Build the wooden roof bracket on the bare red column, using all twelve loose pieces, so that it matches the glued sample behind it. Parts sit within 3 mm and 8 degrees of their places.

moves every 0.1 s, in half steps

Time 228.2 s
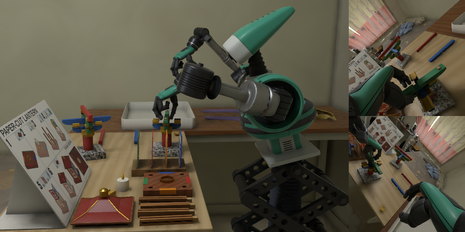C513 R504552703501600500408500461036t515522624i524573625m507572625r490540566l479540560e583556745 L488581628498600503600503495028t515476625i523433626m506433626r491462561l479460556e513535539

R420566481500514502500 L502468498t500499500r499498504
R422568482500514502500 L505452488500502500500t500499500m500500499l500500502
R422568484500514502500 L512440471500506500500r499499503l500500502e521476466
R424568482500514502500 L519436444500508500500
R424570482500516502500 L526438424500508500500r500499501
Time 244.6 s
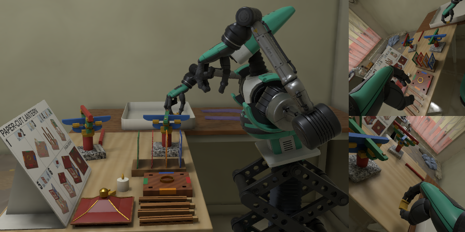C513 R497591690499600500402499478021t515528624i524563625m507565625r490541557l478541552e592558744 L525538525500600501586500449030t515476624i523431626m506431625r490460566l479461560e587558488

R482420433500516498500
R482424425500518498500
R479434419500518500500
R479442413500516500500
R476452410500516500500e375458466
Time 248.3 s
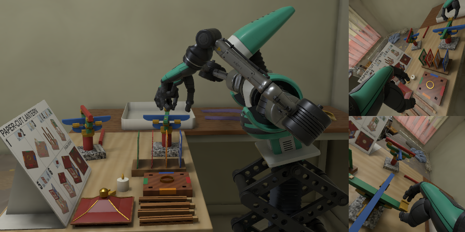C513 R489578653498600499400498507036t515521625i524571626m506572626r490542557l478541552e541547733 L497553525500600501586500450046t515484624i524423626m506423625r490460566l479461560e580555488

R500498500r500499504l501499503 L414576503
R500486500r500500503l501499506 L416578503498498502500
R502470502r500501504 L418578501
R507452507500498500500e508480501 L418578501500498502500
R513438515500494500500r500500502e519478508 L418580503500496502500
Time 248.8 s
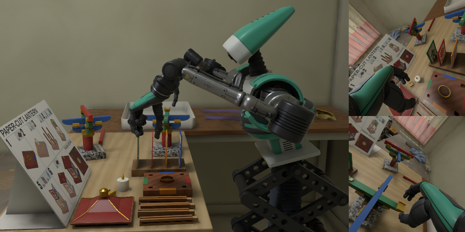C513 R490573654498600499400498507040t515519625i524574626m506574626r490541564l479539559e541545732 L475573525501600501587500451046t515484624i524423626m506423625r490460566l479461560e570555489

R527430536500488500500r500500502e544486522 L420580503
R540432553500484498500 L422582502
R549434564500480498500r500499501 L426582502
R552440570500478498500 L430586502498498502500e447508516
R554444572500476500500 L440580501e455504516
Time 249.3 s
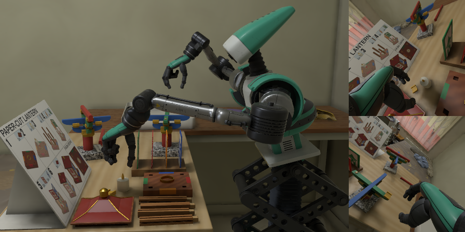C513 R500556668498600499400498492040t515519625i524574626m506574626r490540566l479539559e557545740 L455595526501600501588500452046t515484624i524423626m506423625r490460566l479461560e556557492

R554446574500474498500 L452570500
R556450576502474498500 L470554500
R556452576502474498500 L486538501
R558456575502474498500 L496518500
R559458577502474498500
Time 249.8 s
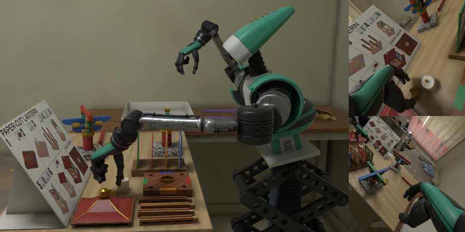C513 R512544685498600499404498471040t515519625i524574626m506574626r490540566l479539559e577551745 L447608526500600500588500453046t515484624i524423626m506423625r490460566l479461560e550558494

R559464579500476498500
R557470578500480498500
R552484570502484498500
R543498557502486498500e530522500
R527512536
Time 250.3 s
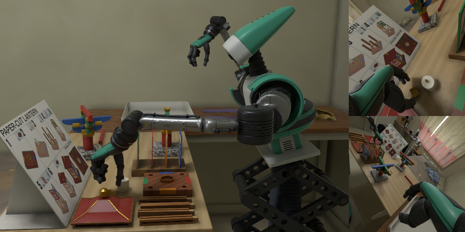C513 R527537706499600499412499453040t515519625i524574626m506574626r490540566l479539559e589557745 L447608526500600500588500453046t515484624i524423626m506423625r490460566l479461560e550558494

R511518517500496500500
R502514506
hold
hold
hold
L498508498500498500500t500493500i500506500m500505500
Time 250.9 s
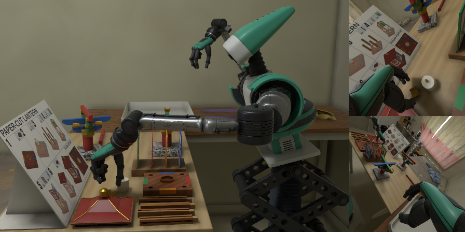C513 R529539708499600499413499451040t515519625i524574626m506574626r490540566l479539559e592559744 L447608526500600500588500453046t515484624i524423626m506423625r490460566l479461560e550558494

R502500500 L496518498
L496530498500498500500i500506500
L498536498t500495500i500506500m500505500
L500532500t500496500i500506500
L500522502t500496500i500506500m500504500
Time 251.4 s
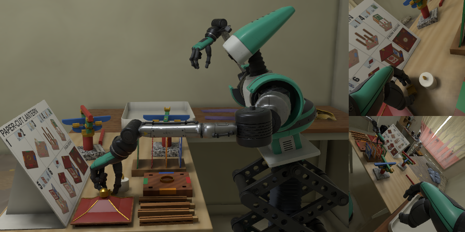C513 R529539708499600499413499451040t515519625i524574626m506574626r490540566l479539559e592559744 L446615525500600500589500454029t515475625i524432626m506430625r490460566l479461560e549560495

L500512500t500495500i500506500m500505500
Lt500495500i500506500
Lt500500499i500502499m500505500
Lt500496499i500504499m500501500
Lt501489497i499505498m500502498r500500498l500500498
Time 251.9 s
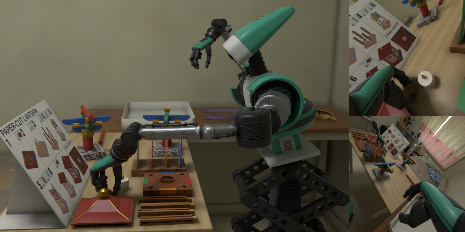C513 R529539708499600499413499451040t515519625i524574626m506574626r490540566l479539559e592559744 L446617525500600500589500454024t515474625i524437626m506435626r490460566l479461560e549561495

Lt502483496i499507498m500504498r500500497l501500497
Li499508498m500505498
Lm500506498r500500497l501499497
Lr500500497
Li498509497l500500498
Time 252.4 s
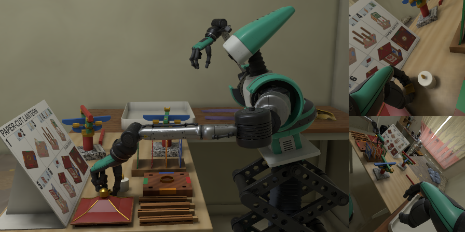C513 R529539708499600499413499451040t515519625i524574626m506574626r490540566l479539559e592559744 L446617525500600500589500454022t515472624i524437626m506434625r490460562l479460556e549561495

L500496502r500500497l500500498
L500484502
L502466502500498500500r500499497l500499498
L504446504500496500500
L507428511502494500500
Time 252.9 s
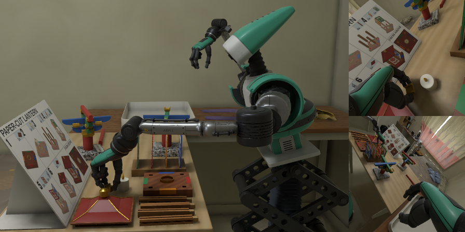C513 R529539708499600499413499451040t515519625i524574626m506574626r490540566l479539559e592559744 L447610526500600500589500455021t515472624i524437626m506435625r490459558l478459553e550559494

L512414525500492500500r500499498l500499498
L517408539500490500500
L524410552500490500500e506474498
L529418562500490500500r499498499
L534426571500488498500
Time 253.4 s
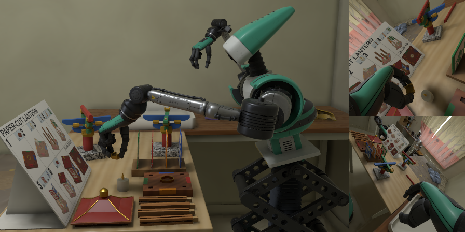C513 R529539708499600499413499451040t515519625i524574626m506574626r490540566l479539559e592559744 L452588537499600501593501463021t515472624i524437626m506435625r490458556l478458551e551554494

L538436577500486498500
L541442583500486500500
L541450587500488500500
L544456591500488500500
L544464593500486498500
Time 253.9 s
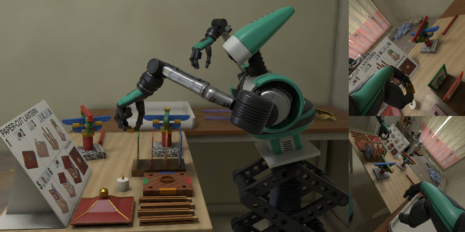C513 R529539708499600499413499451040t515519625i524574626m506574626r490540566l479539559e592559744 L462573559499600500597501475021t515472624i524437626m506435625r490457556l478458551e546549496

L544470593500486498500e460470527
L546472595500486500500e458462532
L548476594500486500500
R500500500 L546482597500488500500
L544488597500488498500
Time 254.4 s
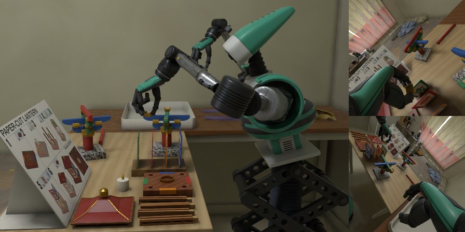C513 R529539708499600499413499451040t515519625i524574626m506574626r490540566l479539559e592559744 L474567584499600500599501487021t515472624i524437626m506435625r490457556l478458551e535541505

L546494599500488498500
L548500596500488500500e451462568
L546506593500490500500e456464574
L539518579500492500500e463476563
L529528564
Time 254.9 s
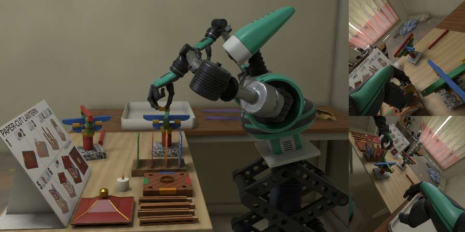C513 R529539708499600499413499451040t515519625i524574626m506574626r490540566l479539559e592559744 L485567607499600500600501496021t515472624i524437626m506435625r490457556l478458551e521533523

L517528537502498500500
L507526513
L502516502
hold
L500502500
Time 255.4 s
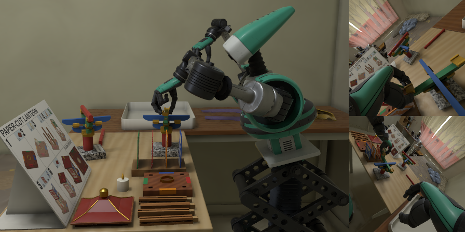C513 R529539708499600499413499451040t515519625i524574626m506574626r490540566l479539559e592559744 L488573614499600501600501498021t515472624i524437626m506435625r490457556l478458551e519533527

hold
hold
L500498498500498500500
hold
hold
hold
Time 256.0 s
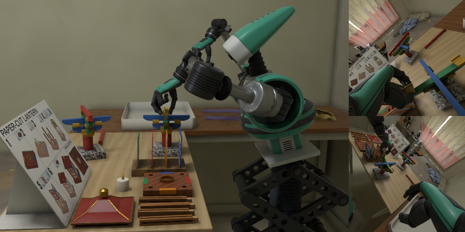C513 R529539708499600499413499451040t515519625i524574626m506574626r490540566l479539559e592559744 L488573614500600501600501499021t515472624i524437626m506435625r490457556l478458551e519533527

L502502500500496500500
L502506500500492500500
L502506502500488500500
L502506502498490500500
L500508500498494500500
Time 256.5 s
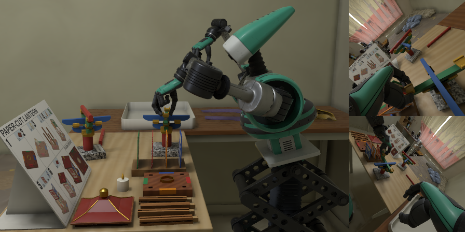C513 R529539708499600499413499451040t515519625i524574626m506574626r490540566l479539559e592559744 L488575614499600500600501506021t515472624i524437626m506435625r490457556l478458551e518533529

L500510498
L500510496
L500510498
hold
hold
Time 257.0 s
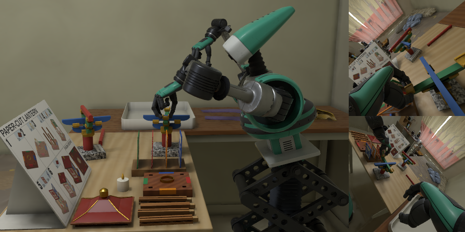C513 R529539708499600499413499451040t515519625i524574626m506574626r490540566l479539559e592559744 L488577614499600500600501507021t515472624i524437626m506435625r490457556l478458551e517534529

hold
R492490499t500502500i500498500m500499500 Lt502490498i500505499m500504499
R478484496m500498500 Lt500498500i500501500m500501500
R453496490502502498500 Lt500501500i500499500m500499500
R431514486502506500500 L500500500t500501500i499499500m500498500
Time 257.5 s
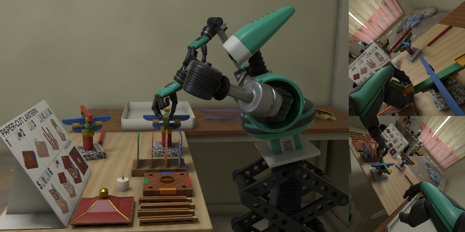C513 R522538707500600500412500452036t515521625i524572626m506573626r490540566l479539559e587556745 L488577614499600500600501507024t515474625i524435626m506434625r490457556l478458551e517534529

R412530481500508500500 Lt500502500i500498500m500498500
R404540480500508500500 Lt500502500i500497500m500497500
R400546480500508502500 L500500500t500506500i500491500m500493500r500501502l500501501
R400548480500508502500 Lt500506500r501504503l501503503
R402550480500510502500 Li500494499r500501505l501502505
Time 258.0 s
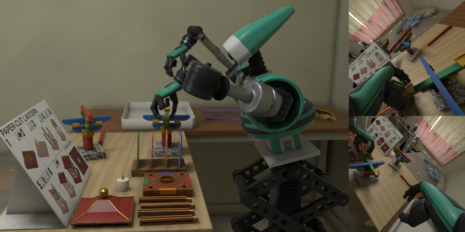C513 R496549701501600500409501459036t515521625i524572626m506572626r490540566l479539559e577553745 L488577614499600500600501507038t515479625i524427626m506426625r490459558l478460553e517534530

R402552482500510502500 L500498500r500501504
R402554482500510502500 L502486500r500500507
R404554480500510502500 L502470498r500501505l500499503
R404554480500510502500e445494489 L505450488500502500500e517478485
R404556482500512502500 L512438473500504500500r500500502l500500502
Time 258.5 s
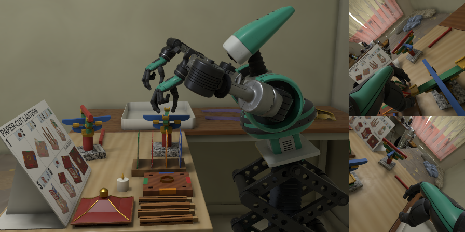C513 R473562696501600499406501466036t515521625i524572626m506572626r490540566l479539559e561551742 L488572613499600500600501506040t515481625i524426625m506426625r490460565l478460557e519532529

R406556482502512504500 L522436448500510500500l500500501
R406558480502510504500 L530440427500514500500
R406558480500510502500 L533446415500516500500l501500501
R408558481500512502500 L535450413500516498500
R408562483500512502500e437506465 L537454411500518498500
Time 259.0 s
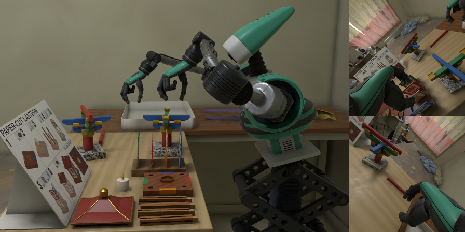C513 R446579690501600500403501476036t515521625i524572626m506572626r490540566l479539559e544552735 L497555593499600501600501493040t515481625i524426625m506426625r490460566l479460559e532533511

R408562483500510502500e436506459 L537456409500520498500l500501501e580526425
R408562482500510504500e436510453 L538458407500520498500e587530431
R410562481502510504500 L538458407500520500500
R412566483502508502500 L538464407500522500500
R416568485500508502500 L536464407500522498500
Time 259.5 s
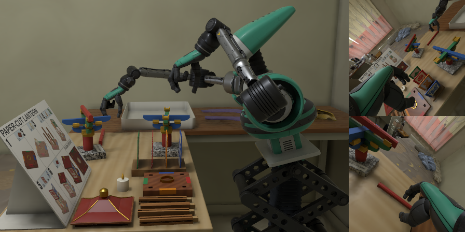C513 R423596685501600500401501484036t515521625i524572626m506572626r490540566l479539559e526555721 L508545568498600501597502474040t515481625i524426625m506426625r490460566l479461560e555541494

R429564488 L536466405500520498500
R443558491500506504500 L538468405498520498500
R463544495 L540470404498520498500
R482532497 L538472405500520498500
R494516500 L538476403500518498500
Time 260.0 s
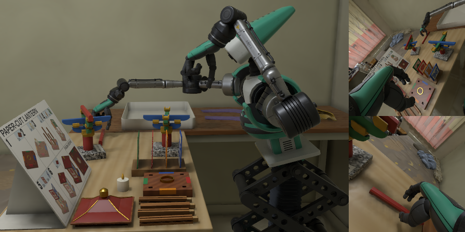C513 R412609683500600499401500487036t515521625i524572626m506572626r490540566l479539559e518561709 L518537543499600501590501457040t515481625i524426625m506426625r490460566l479461560e574551488

L536480405500516498500
L533490415500512500500e540526497
R500500500 L528502429500510500500e532526499
L518514456
L508518479498502498500
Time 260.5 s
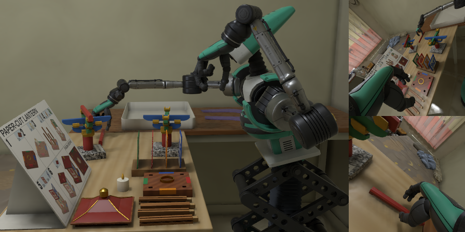C513 R412609683499600499401499487036t515521625i524572626m506572626r490540566l479539559e518561709 L525537525499600501586502449040t515481625i524426625m506426625r490460566l479461560e585558488

L503514494498502498500
hold
hold
hold
R500508500502502500500t500505500i500493500m500495500
R498518500
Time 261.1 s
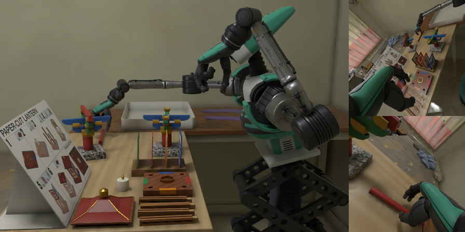C513 R412610683499600500401499488034t515522625i524571626m506572626r490540566l479539559e517562709 L525538525500600500586501448040t515481625i524426625m506426625r490460566l479461560e587559488

R498530500t500505500i500493500m500494500
R500534500t500505500i500493500m500494500
R500530500t500505500i500493500m500494500e500506498
R500520500t500505500i500493500m500494500
R500510500t500505500i500493500m500494500
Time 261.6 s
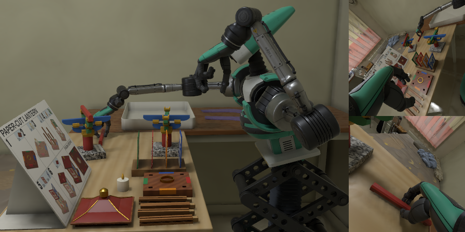C513 R411617683500600500401500488016t515530625i524559626m506562626r490540566l479539559e517564708 L525538525500600500586501449040t515481625i524426625m506426625r490460566l479461560e587559488

Rt500503500i499498500m500494500
Rt500500499i499498499m500494500
Rt500506499i499494498m500498499
Rt501513496i499491497m500496497r500501498l500501499
Rt502521494i498489497m500494496r500500497l500500497
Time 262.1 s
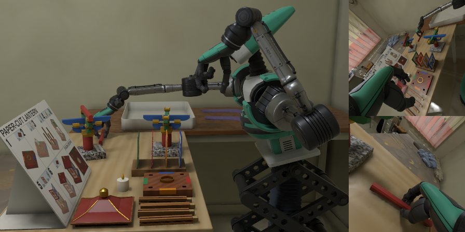C513 R411618683499600500401500488012t515530625i524557626m506558626r490540565l479539559e517564708 L525538525500600500586501449040t515481625i524426625m506426625r490460566l479461560e587559488

Rt502522493i497488496m500492496l501500497
Rr500500497l501500497
Rr500500497l501501497
hold
Rr500498498l500500498
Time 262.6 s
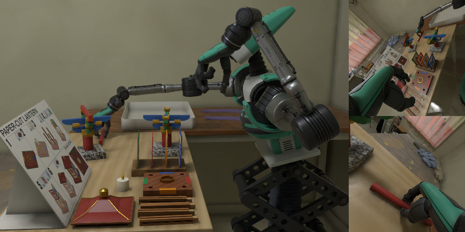C513 R411618683499600500401500488011t515532625i524557626m507558625r490540561l479540555e517564708 L525538525500600500586501449040t515481625i524426625m506426625r490460566l479461560e587559488

Ri498490496r500498498
hold
hold
hold
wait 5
R502486500
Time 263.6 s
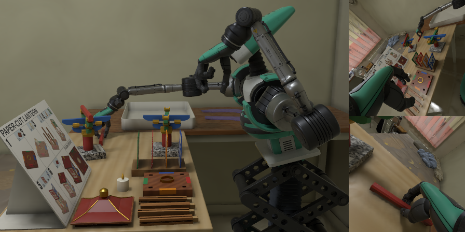C513 R411618683499600500401500488011t515532625i524557626m507558625r491538559l479539553e517564708 L525538525500600500586501449040t515481625i524426625m506426625r490460566l479461560e587559488

R504470498
R513448493
R527434484500502500500
R544428470
R557428461500504500500
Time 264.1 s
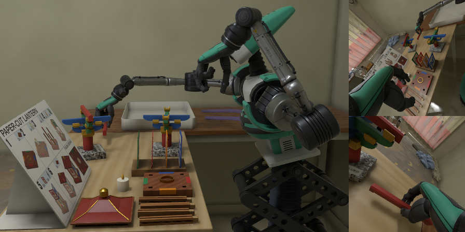C513 R418603678499600500401499489011t515532625i524557626m507558625r491538559l479539553e520559714 L525538525500600500586501449040t515481625i524426625m506426625r490460566l479461560e587559488

R569432456500504498500e527466536
R572436452500504498500e529466532
R574440450498504498500e524472526
R576444448498504498500e522476520
R580450447500504498500
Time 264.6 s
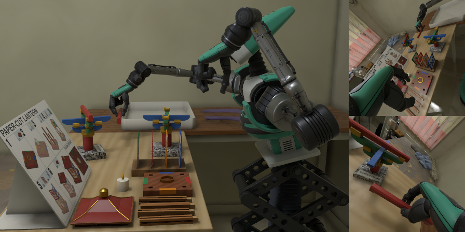C513 R438587666499600500400499493011t515532625i524557626m507558625r491538559l479539553e527552722 L525538525500600501586501449040t515481625i524426625m506426625r490460566l479461560e587559488

R580448445500504498500
R582454445500504498500
R582456445500504498500
R582458443500504498500e504474500
R583460441500504498500e497470490
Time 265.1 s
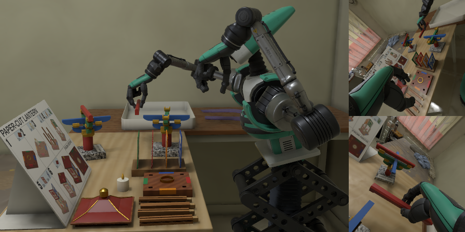C513 R458576653498600500400498497011t515532625i524557626m507558625r491538559l479539553e530546724 L525538525500600500586501449040t515481625i524426625m506426625r490460566l479461560e587559488

R585462441500504496500e495474490
R585464441500504498500e493472487
R585472441500504498500e488470479
R583476441
R576492448500502498500
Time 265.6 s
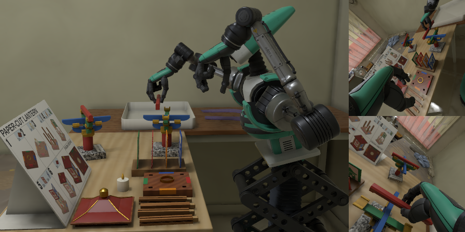C513 R480568639499600500400499500011t515532625i524557626m507558625r491538559l479539553e528539720 L525538525500600500586501449040t515481625i524426625m506426625r490460566l479461560e587559488

R561506459500502498500
R536518475
R513522489
R504516498
R500506500
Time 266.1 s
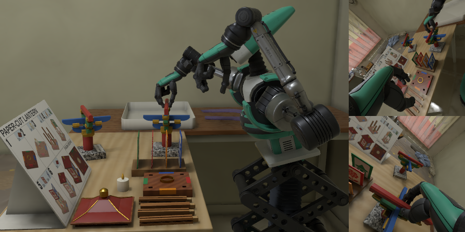C513 R489571633499600500400499501011t515532625i524557626m507558625r491538559l479539553e526538717 L525538525500600500586501449040t515481625i524426625m506426625r490460566l479461560e587559488

hold
R500500500
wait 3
R500500502500502498500
R500504502498504498500
R498508500
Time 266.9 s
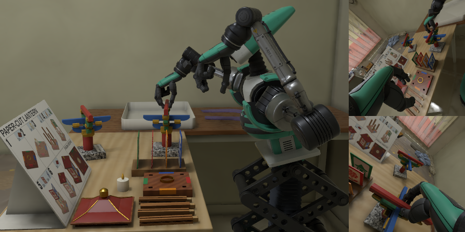C513 R489572633500600499400500503011t515532625i524557626m507558625r491538559l479539553e526539717 L525538525500600500586501449040t515481625i524426625m506426625r490460566l479461560e587559488

R498510500500502500500
R500512500
R502512500
R502510502
R500508502
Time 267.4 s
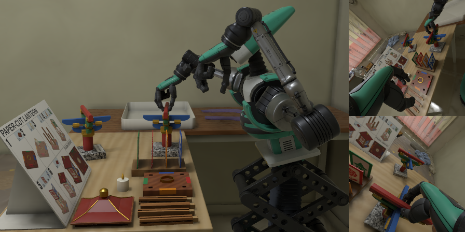C513 R489575634500600500400500504011t515532625i524557626m507558625r491538559l479539553e525540717 L525538525500600500586501449040t515481625i524426625m506426625r490460566l479461560e587559488

R500506500
hold
hold
hold
R500498500
R500496500500502500500
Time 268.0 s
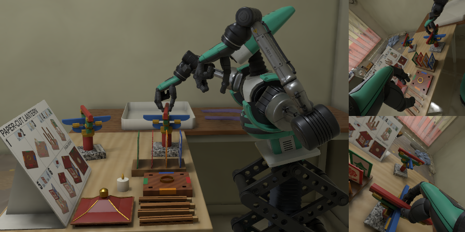C513 R489576633500600500400500504011t515532625i524557626m507558625r491538559l479539553e525540717 L525538525500600500586501449040t515481625i524426625m506426625r490460566l479461560e587559488

R502496500500504500500
R502498498498506500500
R502502498498506500500
R500504500
hold
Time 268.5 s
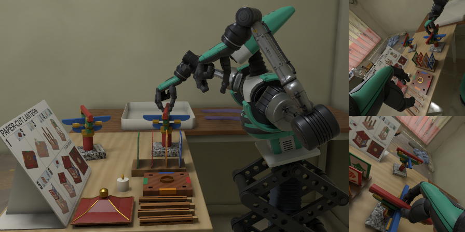C513 R489576633500600499400500507011t514532625i524557626m507558625r491538559l479539553e525540716 L525538525500600500586501449040t515481625i524426625m506426625r490460566l479461560e587559488

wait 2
Rt501510497i499495498m500496498
R500498500t499500500i500499500m500499500
R500500500t500499500i500501500m500501500
Rt500499500i500502500m500502500
Rt500499500i500502500m500503500
Rt500498500i500503500m500503500
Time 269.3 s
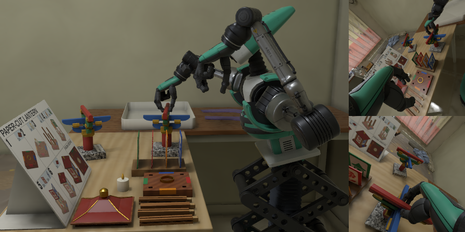C513 R489576633500600499400501508016t514529625i524560626m507561626r491538559l479539553e525540716 L525538525500600500586501449040t515481625i524426625m506426625r490460566l479461560e587559488

Rt501492500i500510500m500508500r500500502l500500502
R500498502t501488499i500515499m500513499r500501505
R500486502t501485499i500518499m499516499l500500504
R502472500t500484499i500517499m499517500e504482498
R502452502t500490500l500500503e504474496
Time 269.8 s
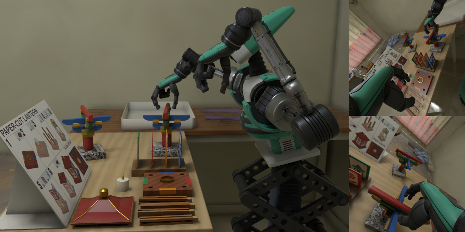C513 R489572633500600499400501508054t515511624i524581625m506580625r491539564l479539557e525539716 L525538525500600500586501449040t515481625i524426625m506426625r490460566l479461560e587559488

R505436508t500495500r500501501e510472497
R512426527r500501501l500500502
R522424550
R528430566r499501501
R530436574
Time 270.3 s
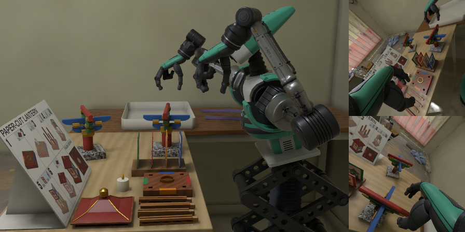C513 R492555643500600499400500508060t515509624i524584625m506584625r490540565l478539559e532534722 L525538525500600501586501449040t515481625i524426625m506426625r490460566l479461560e587559488

R533444578r500500501
R535450579
R535456583
R535466583e566514543
R530486576
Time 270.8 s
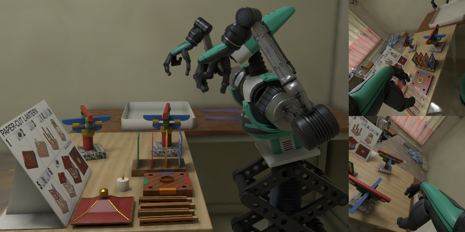C513 R501543664500600499400500508060t515509624i524584625m506584625r490540566l478539560e548537734 L525538525500600501586501449040t515481625i524426625m506426625r490460566l479461560e587559488

R525504560
R515518535
R505520514502500498500
R500514502
R500506500
